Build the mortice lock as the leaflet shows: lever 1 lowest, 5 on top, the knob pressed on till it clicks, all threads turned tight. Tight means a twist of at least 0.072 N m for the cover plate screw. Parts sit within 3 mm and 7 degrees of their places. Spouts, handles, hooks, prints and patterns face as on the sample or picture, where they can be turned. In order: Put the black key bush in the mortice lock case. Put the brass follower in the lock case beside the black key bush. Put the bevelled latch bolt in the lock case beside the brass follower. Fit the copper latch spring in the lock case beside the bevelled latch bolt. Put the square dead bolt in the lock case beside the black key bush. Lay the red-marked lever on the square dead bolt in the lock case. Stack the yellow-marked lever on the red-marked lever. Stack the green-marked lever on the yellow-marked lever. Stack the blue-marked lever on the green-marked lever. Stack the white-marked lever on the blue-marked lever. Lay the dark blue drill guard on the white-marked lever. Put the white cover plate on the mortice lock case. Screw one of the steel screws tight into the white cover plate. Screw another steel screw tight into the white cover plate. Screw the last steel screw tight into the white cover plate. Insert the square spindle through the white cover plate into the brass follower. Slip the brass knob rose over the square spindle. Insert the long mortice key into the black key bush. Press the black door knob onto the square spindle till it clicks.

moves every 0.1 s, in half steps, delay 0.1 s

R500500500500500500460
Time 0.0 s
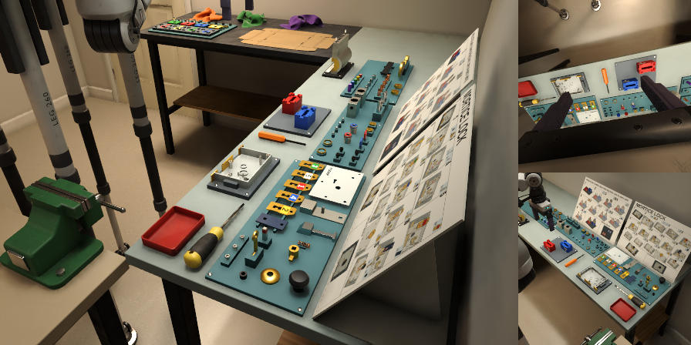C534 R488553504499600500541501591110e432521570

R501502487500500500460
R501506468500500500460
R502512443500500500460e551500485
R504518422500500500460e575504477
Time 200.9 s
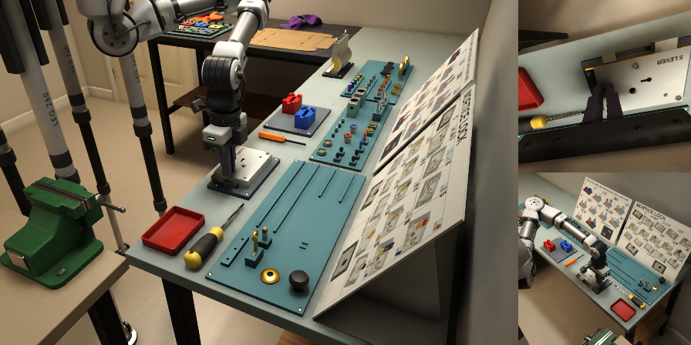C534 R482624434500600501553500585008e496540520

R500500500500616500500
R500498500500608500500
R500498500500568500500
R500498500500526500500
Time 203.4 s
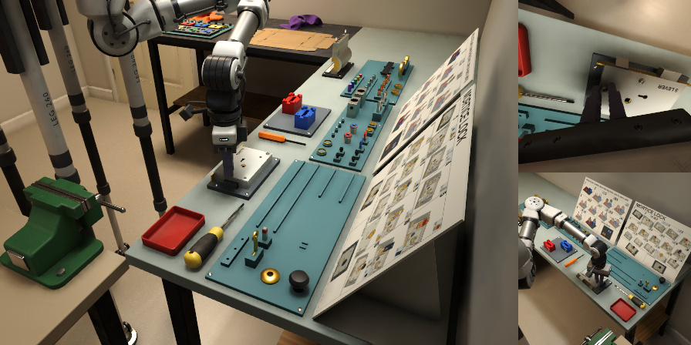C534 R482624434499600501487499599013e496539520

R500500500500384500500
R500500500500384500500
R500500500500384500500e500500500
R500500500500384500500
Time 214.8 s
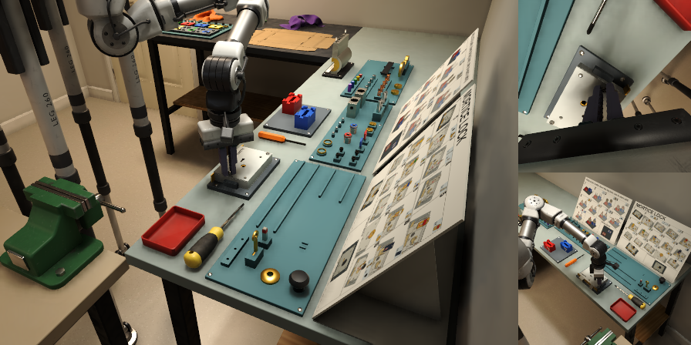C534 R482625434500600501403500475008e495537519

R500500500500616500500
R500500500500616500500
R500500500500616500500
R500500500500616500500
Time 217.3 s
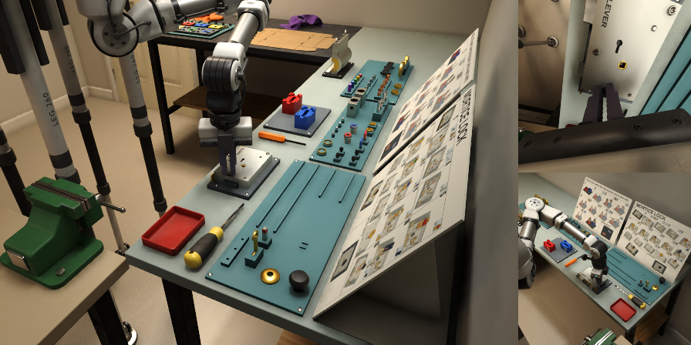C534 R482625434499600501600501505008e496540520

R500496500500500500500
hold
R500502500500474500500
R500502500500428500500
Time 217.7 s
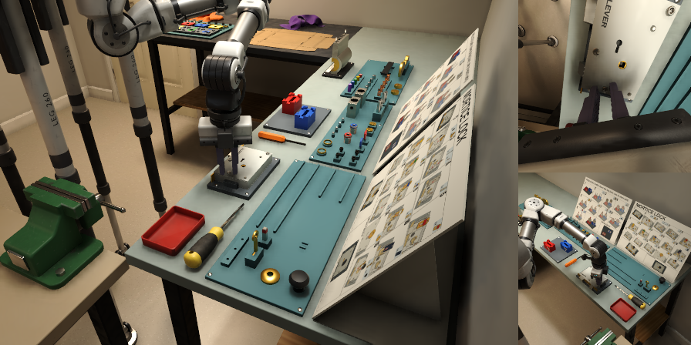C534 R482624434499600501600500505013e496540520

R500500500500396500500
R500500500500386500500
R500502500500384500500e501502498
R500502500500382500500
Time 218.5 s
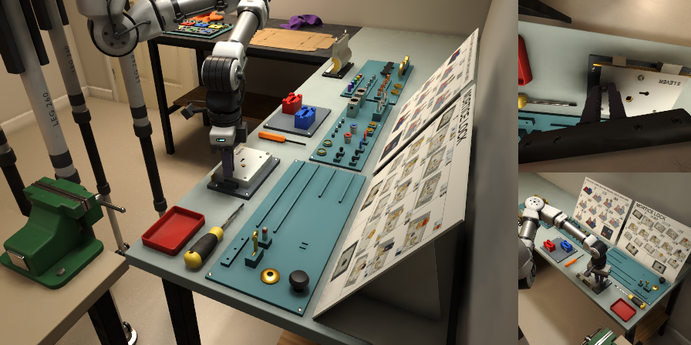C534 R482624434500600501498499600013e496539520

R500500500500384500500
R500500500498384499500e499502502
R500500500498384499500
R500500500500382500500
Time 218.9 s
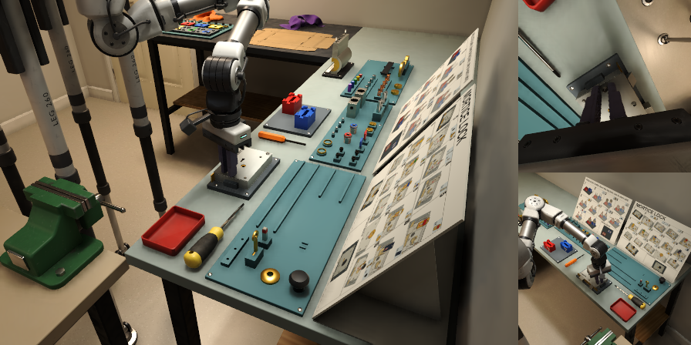C534 R482625434500600501423499563013e496538519

R500500500500382500500
R500500500500384500500
R500500500500384500500
R500498500500384500500
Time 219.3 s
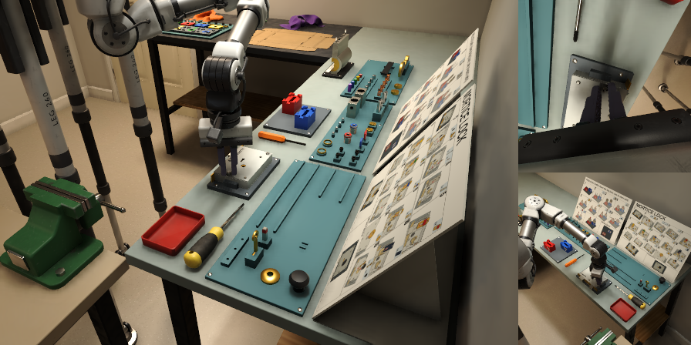C534 R482625434500600501402500482013e496537519

R498500499500384500500
R498500499500384500500e500500500
R500500500500384500500
R500500500500382500500
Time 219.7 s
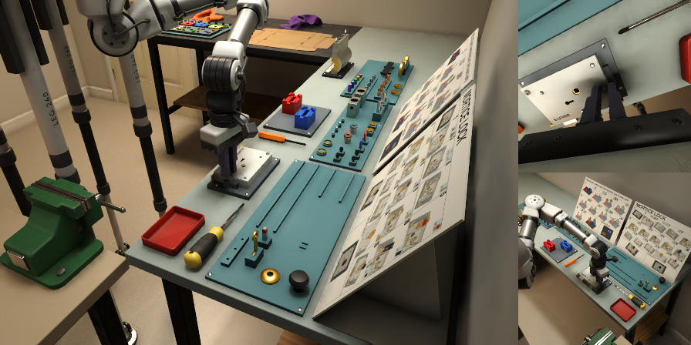C534 R482624434499600501450501413013e495536519

R500500500501382498500
R500500500501384498500
R500500500500410500500
R500500500500456500500
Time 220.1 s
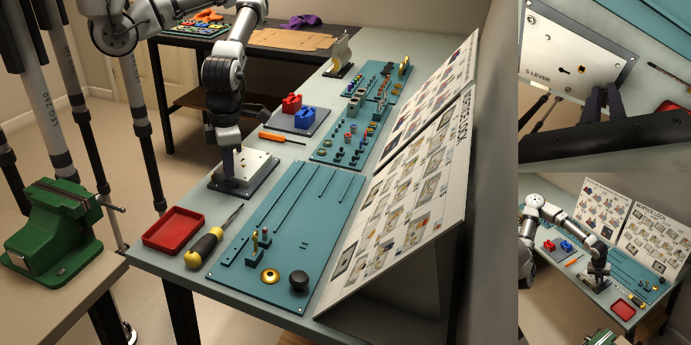C534 R482624434500600501534501406013e495534518

R502500501500488500500
hold
hold
hold
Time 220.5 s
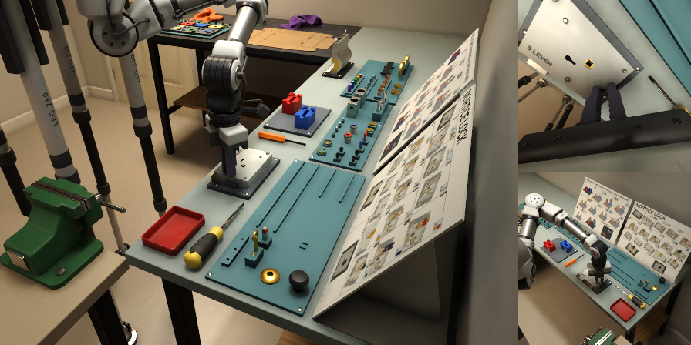C534 R482624434500600501552501415013e495534518

hold
R498502499
hold
hold
hold
R500500500500500500487
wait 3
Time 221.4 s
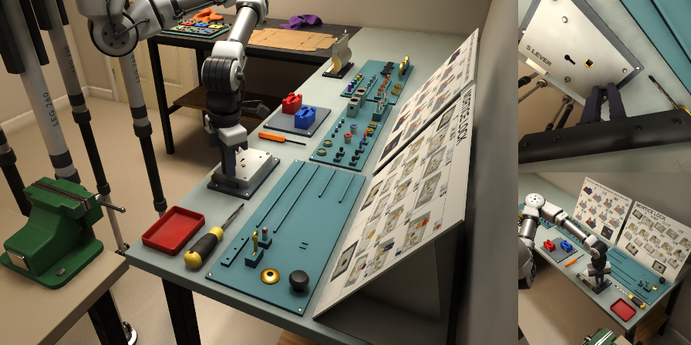C534 R482625434500600501552501415013e495534518

hold
hold
R502500501500526500500
R502500501500572500500
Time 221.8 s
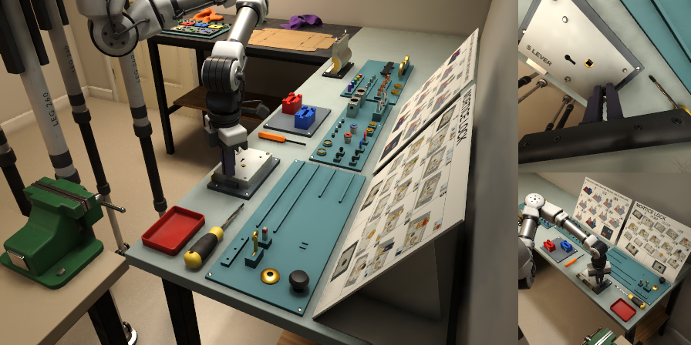C534 R482625434499600501550501414008e495534518

R502500501500604500500
R502500501500616500500
R502500501500616500500
R500500500500616500500
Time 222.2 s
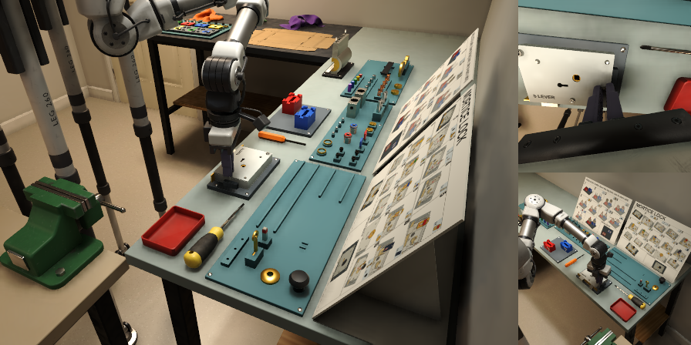C534 R482625434499600501477501403008e495535518

R501500498500616500500
R501500498500616500500
R501500498500616500500
R501500498500618500500
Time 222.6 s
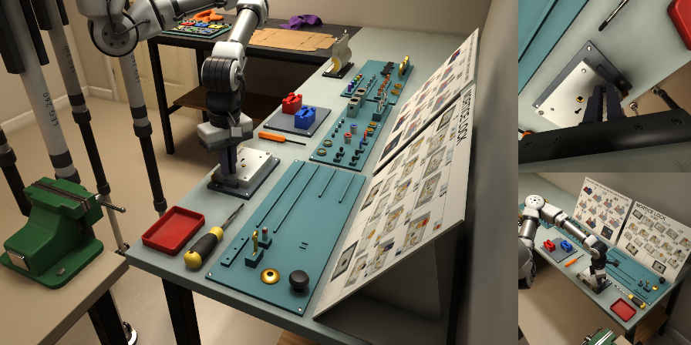C534 R482625434500600501411500454008e496536519

R501500498499618502500
R501500498499616502500
R501500498500616500500
R501500498500616500500
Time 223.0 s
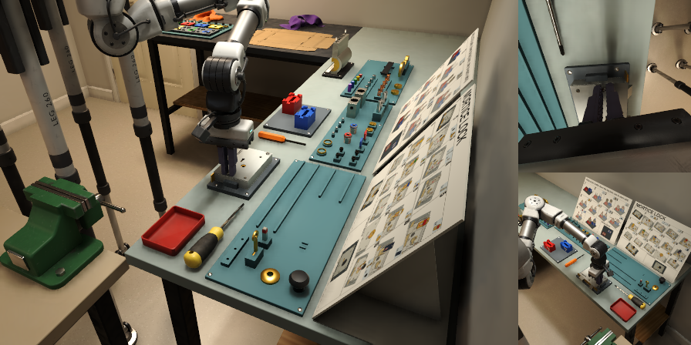C534 R482625434500600501408499538008e496537519

R501500498500618500500
R498500499500618500500
R498500499499616502500
R498498499499616502500
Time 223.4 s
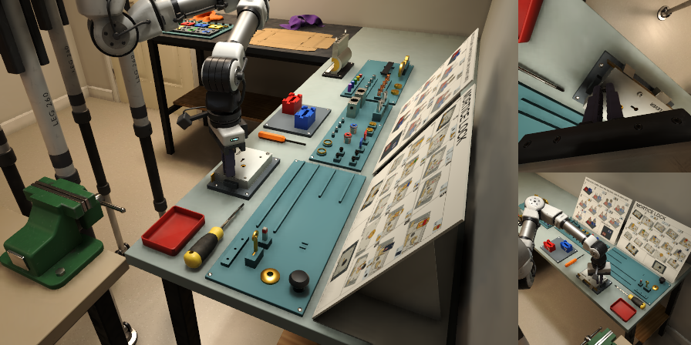C534 R482625434500600501470499595008e496538519

R498498499500616500500
R498498499500616500500
R500498500500618500500
R500498500500618500500
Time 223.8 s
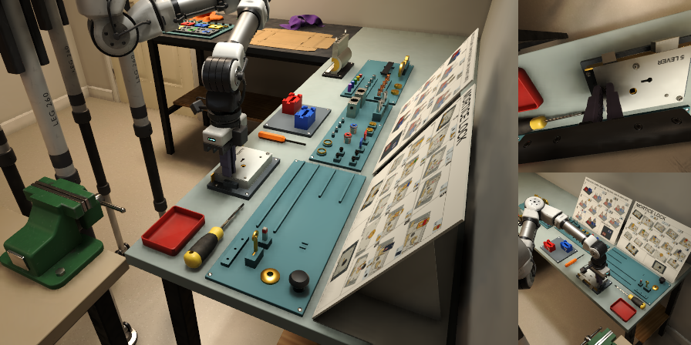C534 R482625434500600501553500585008e496539520

R500498500500616500500
R500498500502616501500
R500500500502592501500
R500500500500546500500
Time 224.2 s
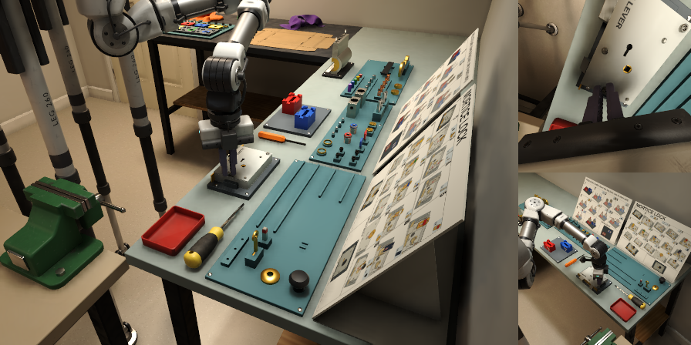C534 R482625434499600501599501517008e496540520

hold
hold
R499500502500500500510
R499500502500500500505
hold
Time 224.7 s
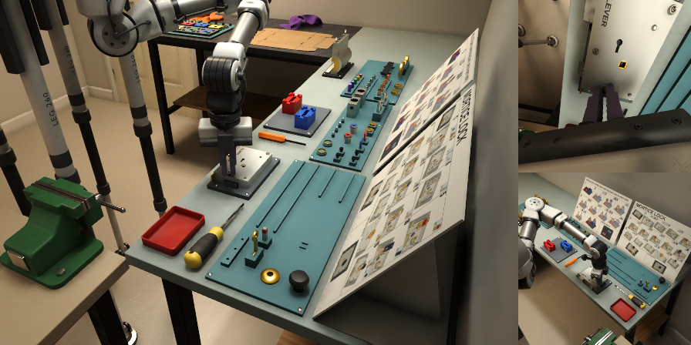C534 R482625434499600501600501505008e496540520

hold
R500498500
R501488496
R504478489
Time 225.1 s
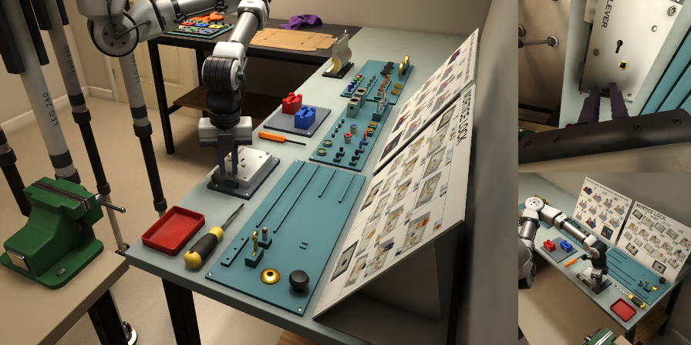C534 R482624434499600501600501506013e496540520

R513478473500494500500
R520480454500486500500
R526484437500472500500
R530486426500458500500
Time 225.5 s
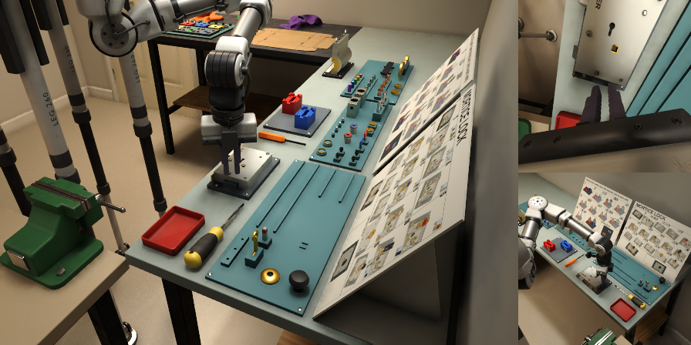C534 R485620427499600501599501513013e497538515

R534490423500446500500
R534492421500436500500
R532492420499432497500
R532492422499432497500
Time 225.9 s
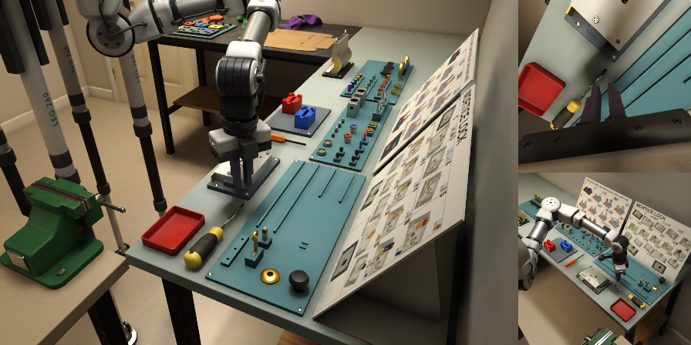C534 R492618410499600501585500553013e500538500

R534494423500436500500
R534496423500442500500
R530498426498456499500
R527502435498472499500
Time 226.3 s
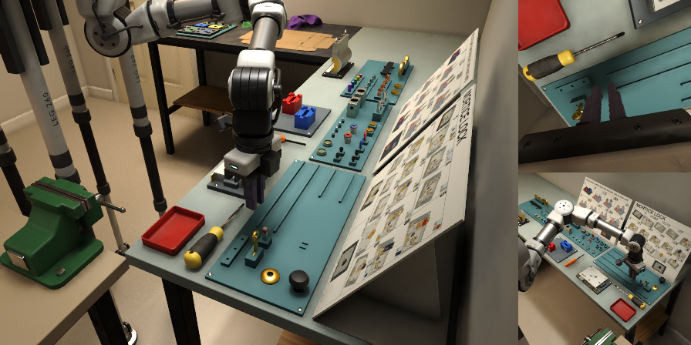C534 R499617393499600502553499585013e501538483

R520510454498486499500
R513514471498494499500
R508510486
hold
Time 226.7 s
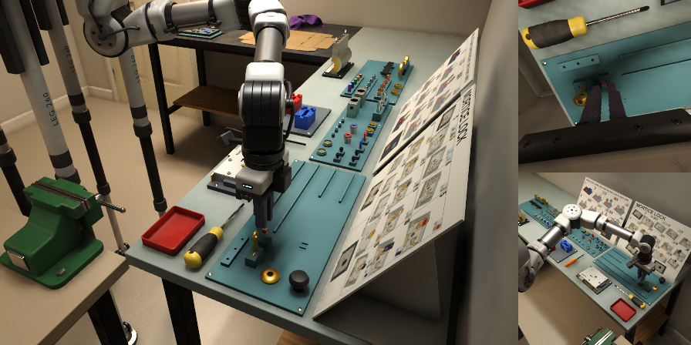C534 R502619384499600501544499590013e500541473

hold
hold
R500512500
R500526500
R500530500
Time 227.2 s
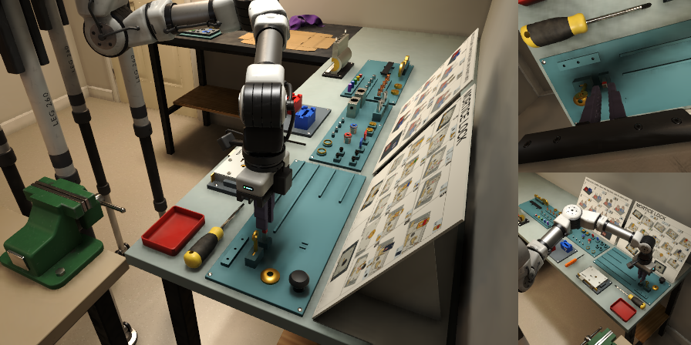C534 R502620384500600501544499590013e500542473

R500524500
R500514500
hold
hold
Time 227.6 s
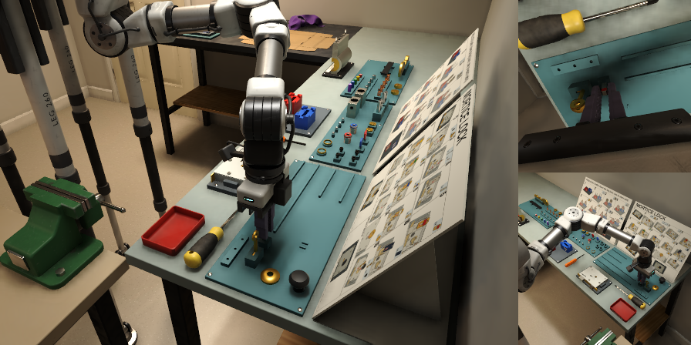C534 R502625384500600501544499590013e501545472

hold
R500500500502500501487
hold
hold
hold
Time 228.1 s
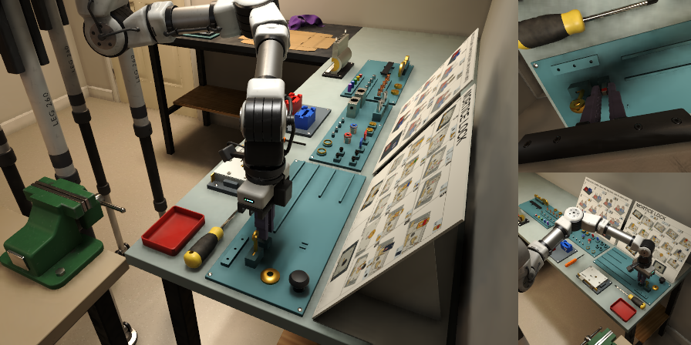C534 R502625384499600502544499590013e500545472

hold
hold
R500494500
R500484500
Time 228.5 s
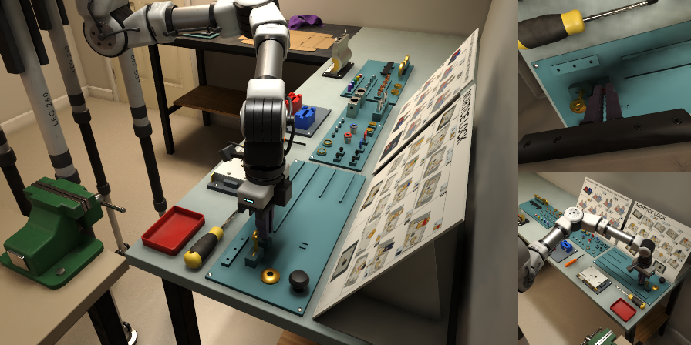C534 R502625384499600502544499590006e500545472

R499474504
R497472507
R493474525
R489478547
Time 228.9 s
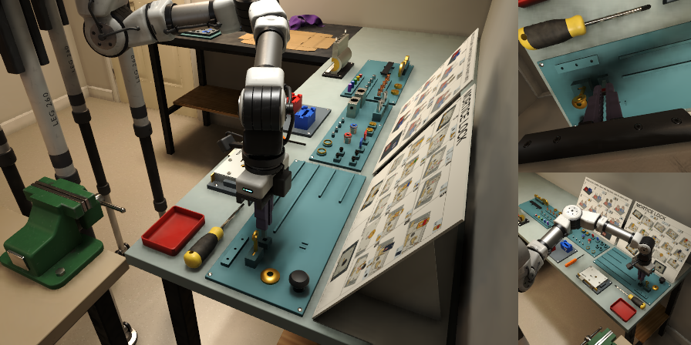C534 R502620385499600502544499590006e500542473

R485482573
R481486595500498500500
R475490610
R472492618
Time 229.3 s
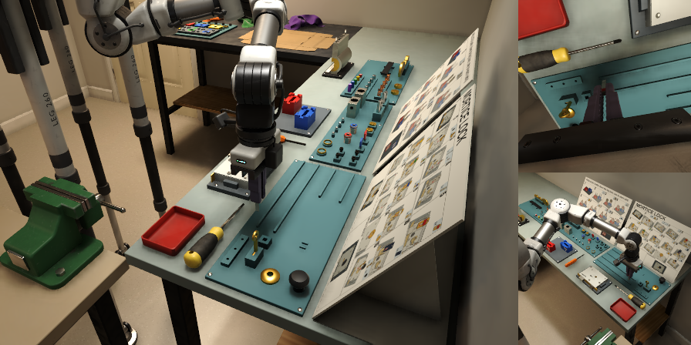C534 R498616402500600501543499590006e501537488

R471494622
R473494622502498501500
R474496612
R478500597
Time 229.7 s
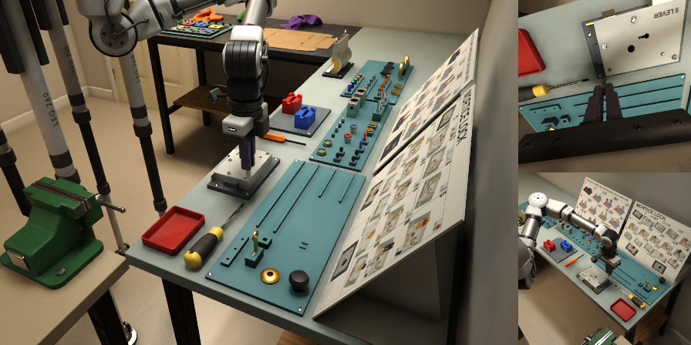C534 R493614428500600501542499591006e496532513

R483508573
R491516546
R495516524
hold
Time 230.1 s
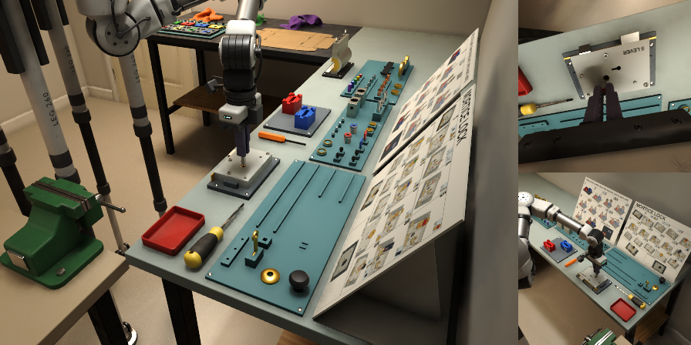C534 R490616442500600501542499591006e490531528

hold
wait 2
R500502500
R500504500
R500508500
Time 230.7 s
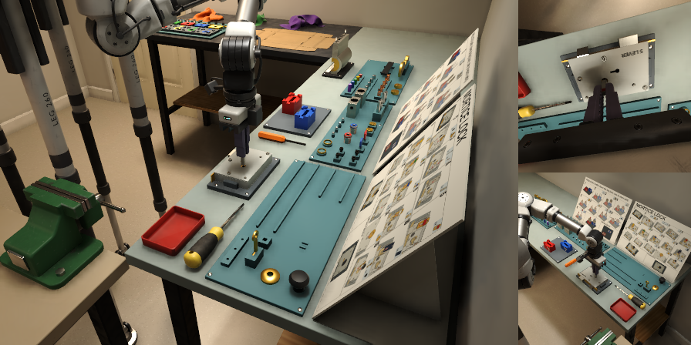C534 R490617442500600501542499591006e490532529

R500508500
R500508500
R500508500
R502510501
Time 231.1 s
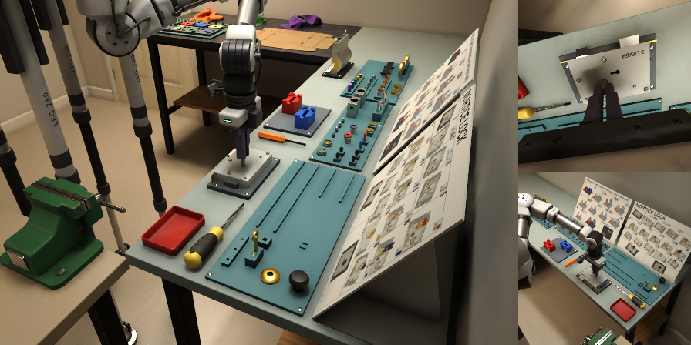C534 R490619442500600501542499591006e490532529

R502512501
R500514500
R500512500
R500508500
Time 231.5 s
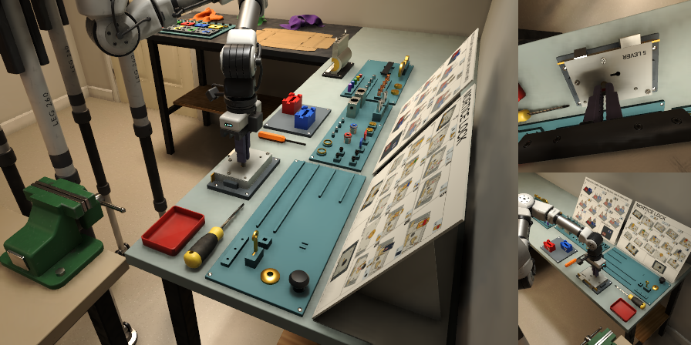C534 R490621442499600501543499591006e491534528

R500506500
R500504500
hold
hold
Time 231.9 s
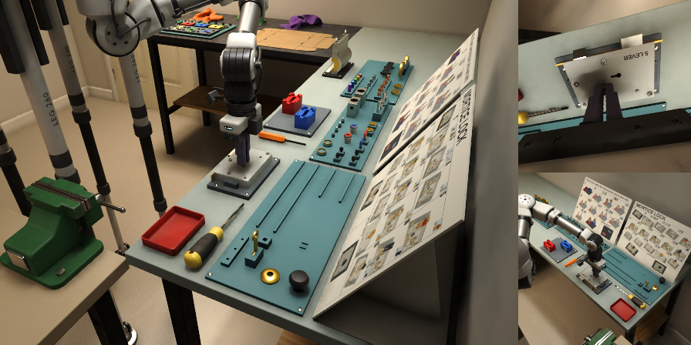C534 R490623442500600501543499590006e491535528

R500502500500500500536
hold
hold
hold
hold
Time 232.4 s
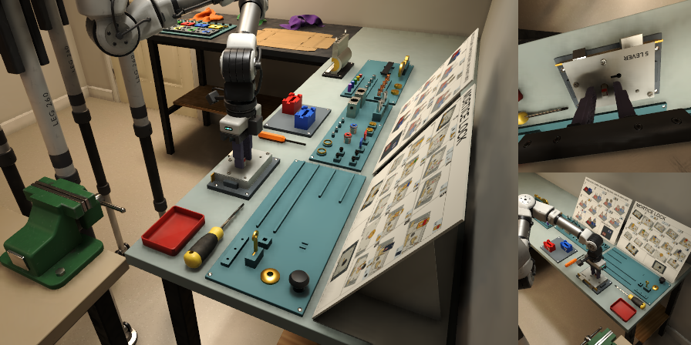C534 R490623442500600501543499590036e491535528

hold
R500490500
R500476500
R500468494
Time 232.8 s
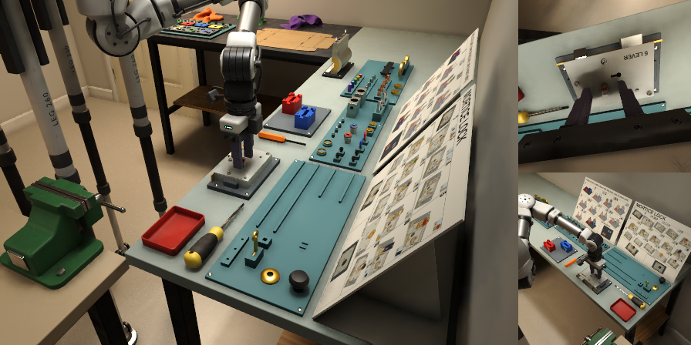C534 R490621442500600501543499590042e491534528

R502472484
R507478464500492500500
R512482445500482500500
R514488428500466500500
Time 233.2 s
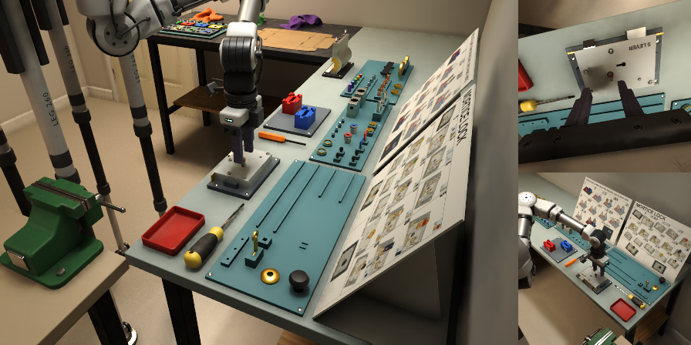C534 R491616437500600501539499592042e492532525

R516492418500448500500
R516494418500432500500
R516494423498424499500
R515496427498420499500
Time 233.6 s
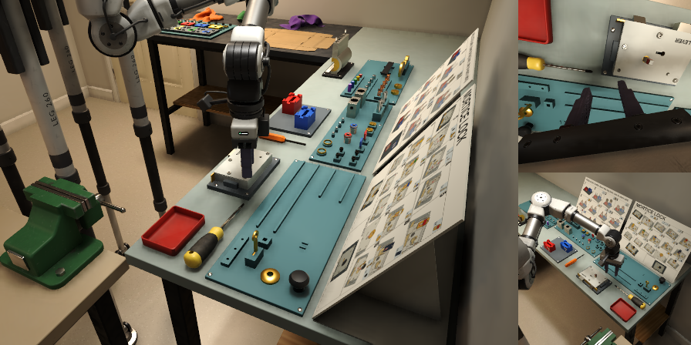C534 R494614420499600502498498600042e497531509

R514498428498418499500
R514496430500418500500
R513496432500416500500
R515496433499416497500
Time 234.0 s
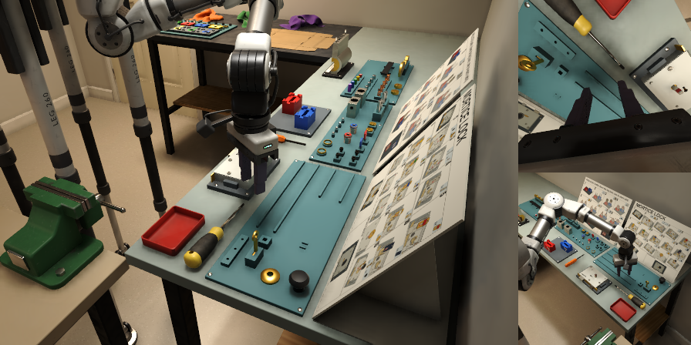C534 R497613405499600502441498581042e499530493

R513496432498416499500
R514496430498418499500
R515496427500418500500
R516498425500422500500
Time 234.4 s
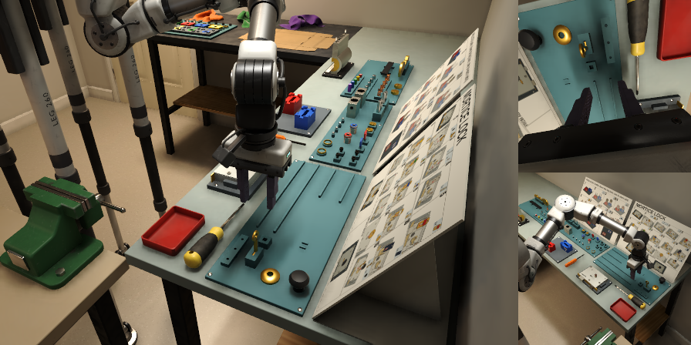C534 R500613390500600501405499531042e498529479

R515500420500430500500
R517510421499444497500
R514522428499460497500
R511540442500476500500
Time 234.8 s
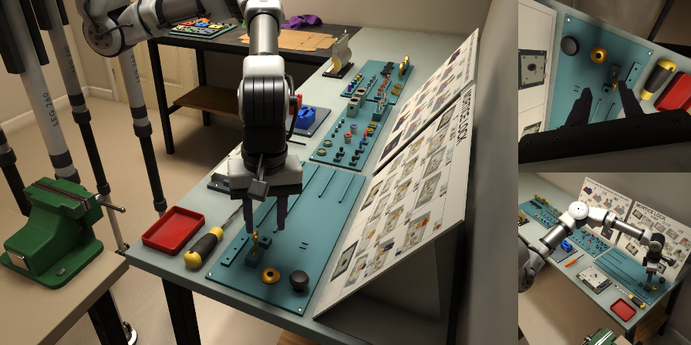C534 R503614373500600502401500484042e495532462

R509556459498488499500
R507560475498496499500
R505548487
R501532496
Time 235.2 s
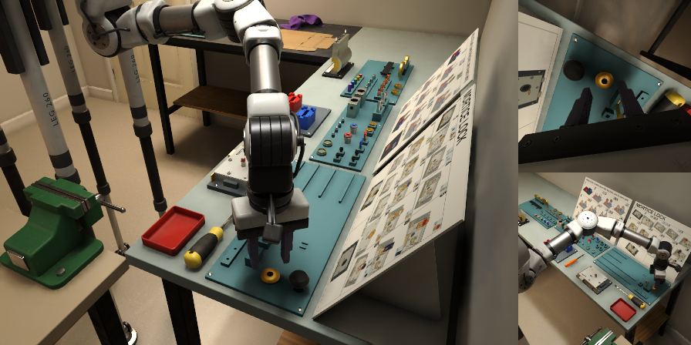C534 R505625365500600502403500475042e493541451

R500514500
hold
hold
R500508500
R500518500
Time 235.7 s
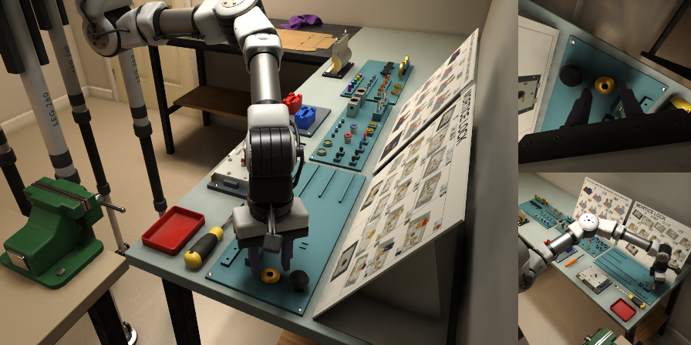C534 R505628365500600501403500475042e493543451

R500522500
R500518500
hold
hold
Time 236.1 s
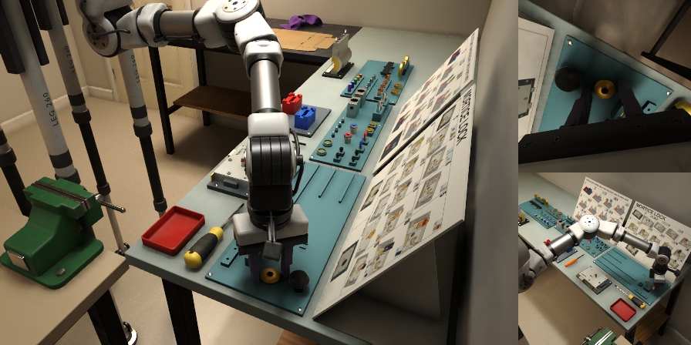C534 R505632365500600501403500476042e493545450

R500500500
hold
R500500500500500500460
R500500500500500500460
R500500500500500500460
hold
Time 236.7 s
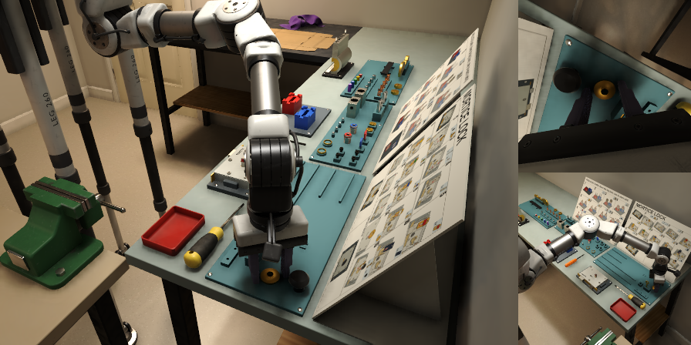C534 R505632365500600501403500476036e493545450

R500500500500500500490
R500500500500500500490
R500498500500500500490
R500488500
R499472502
R499452504
